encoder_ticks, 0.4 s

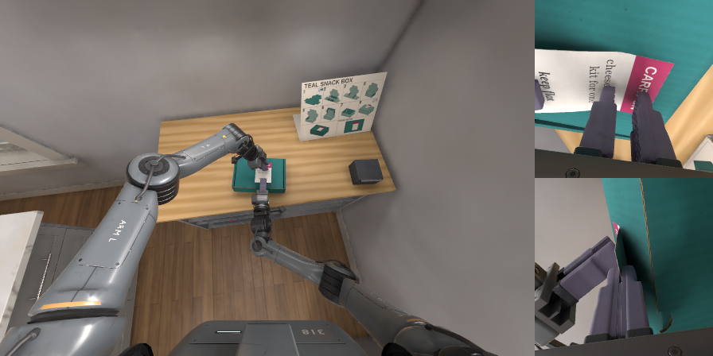R joints 12 -2 -71 61 65 -14 -64, 502 18 94, 97 -3 -23, -23 1 -97, 0. L joints 73 6 -113 46 -42 22 46, 581 11 94, -2 -43 -90, 100 -3 -1, 19. Torso joints 627. Base. Head 0 69. Camera 216 0 874, 36 0 -93, 0 -100 0
2179,2029,1235,2745,2784,1886,1321,0,2873,2118,762,2569,1565,2303,2576,19,627,0,0,2048,2047,2830

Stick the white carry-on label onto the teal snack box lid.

2179,2030,1235,2748,2785,1885,1319,13,2870,2119,761,2570,1569,2297,2576,18,627,0,0,2048,2047,2830
